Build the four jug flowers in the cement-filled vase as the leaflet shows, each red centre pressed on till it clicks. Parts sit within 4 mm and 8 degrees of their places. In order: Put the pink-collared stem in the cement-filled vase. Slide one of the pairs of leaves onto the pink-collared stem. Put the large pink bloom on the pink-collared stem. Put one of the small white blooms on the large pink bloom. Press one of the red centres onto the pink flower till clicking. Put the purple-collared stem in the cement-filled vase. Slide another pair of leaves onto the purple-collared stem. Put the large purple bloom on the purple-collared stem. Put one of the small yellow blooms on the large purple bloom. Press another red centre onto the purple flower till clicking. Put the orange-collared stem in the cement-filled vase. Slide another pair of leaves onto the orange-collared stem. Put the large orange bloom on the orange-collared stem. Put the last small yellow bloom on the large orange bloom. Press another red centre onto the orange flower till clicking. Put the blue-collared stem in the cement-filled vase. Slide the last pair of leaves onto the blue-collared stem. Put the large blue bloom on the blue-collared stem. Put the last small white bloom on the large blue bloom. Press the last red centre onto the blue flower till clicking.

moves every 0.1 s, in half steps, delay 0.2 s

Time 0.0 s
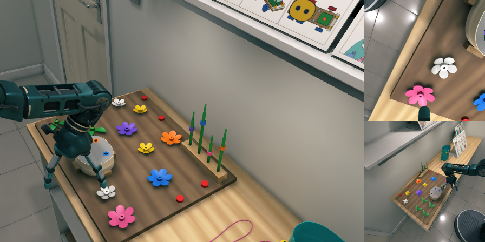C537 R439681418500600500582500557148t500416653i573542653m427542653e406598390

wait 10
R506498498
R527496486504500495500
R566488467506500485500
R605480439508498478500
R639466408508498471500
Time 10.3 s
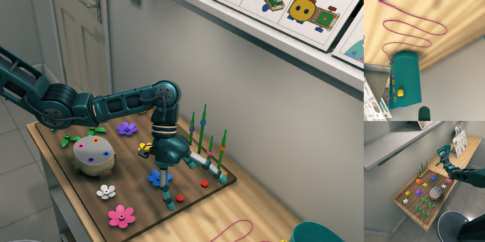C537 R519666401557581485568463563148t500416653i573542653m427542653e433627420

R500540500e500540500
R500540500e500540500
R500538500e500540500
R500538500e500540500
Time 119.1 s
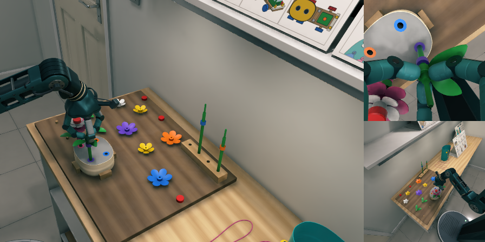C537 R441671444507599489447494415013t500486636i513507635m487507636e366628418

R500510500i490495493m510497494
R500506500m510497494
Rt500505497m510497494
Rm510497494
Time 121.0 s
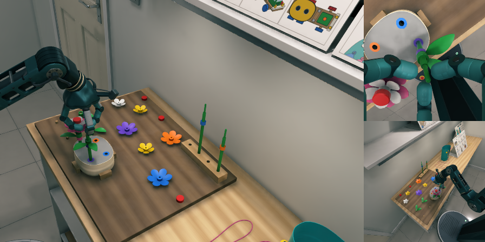C537 R441661444507599489447495415019t500483636i515509635m484509636e369629418

R500492500
R500500500
hold
R501502502
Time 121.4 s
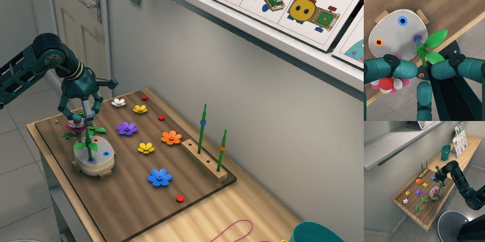C537 R441655444507599489447494415020t500482637i516509636m484509636e372628419

R506508515
R513516533501498502500
R519526556503492500500
R527534572506486501500
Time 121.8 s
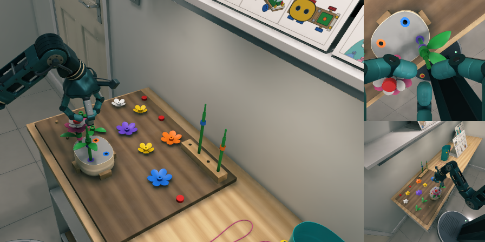C537 R442656445507599489447494415020t500482637i516509636m484509636e373628420

R529538581507482502500
R531540584508478501500
R532540586509476498500
R531540587509476498500
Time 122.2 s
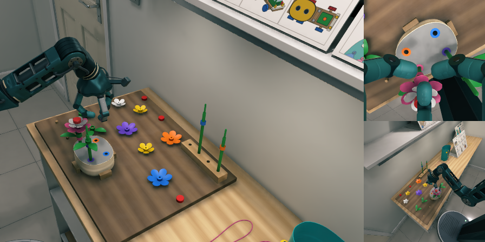C537 R447663459506600493455496411020t500482637i516509636m484509636e379628423

R531540587510476500500
R532542586510476500500
R530546583509478498500
R529550578509480498500
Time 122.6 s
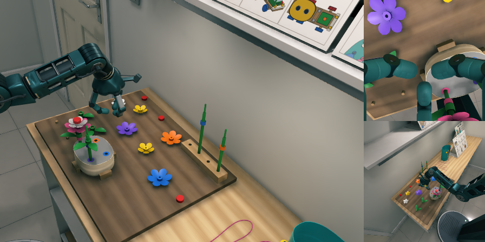C537 R454673480506600500474502403020t500482637i516509636m484509636e388625430

R525558566508484497500
R520562553506490498500
R511554532
R504538512
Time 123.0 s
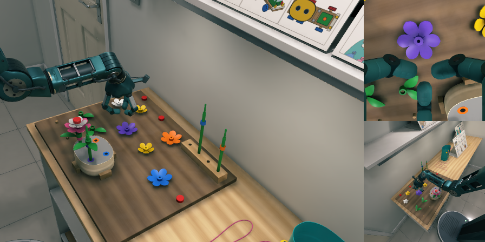C537 R460684496506600505487506401020t500482637i516509636m484509636e399621438

R500520500
hold
hold
hold
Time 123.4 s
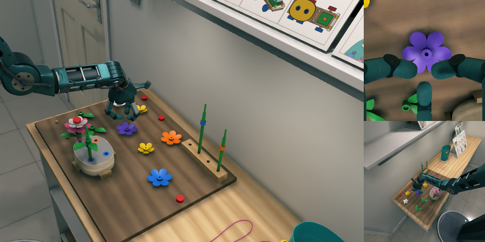C537 R461691499507600506488507401020t500482637i516509636m484509636e403618442

R502522499
R500544497500500497500
R502556499
R501556502
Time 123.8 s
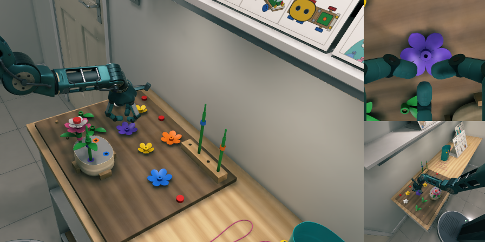C537 R461694499507600506488507401020t500482637i516509636m484509636e403618442

R502546503
R501532502
R503516500
hold
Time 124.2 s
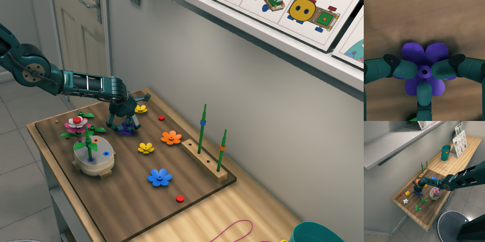C537 R461705499508599506488507401020t500482637i516509636m484509636e409613446

Ri501501501
Ri501501502m498501502
hold
hold
Rt500505500i497498501m503498501
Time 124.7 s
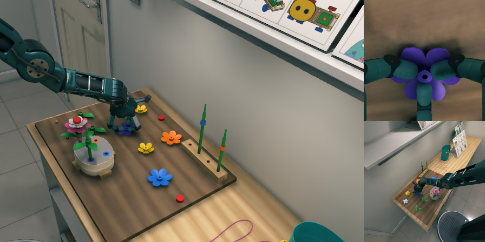C537 R462706499508599507488508401018t500482636i515509635m485508635e411611448

hold
Ri496498500m499501501
Rt500500499i499500499m500500501
Rt500503497i495497496m505497497
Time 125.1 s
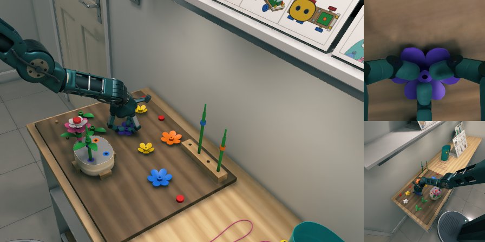C537 R462706499508599507488508401014t500486636i513508636m487508636e411611448

Rt500506495i491495493m509495494
Rt500508495i489494492m511493492
hold
R497494500
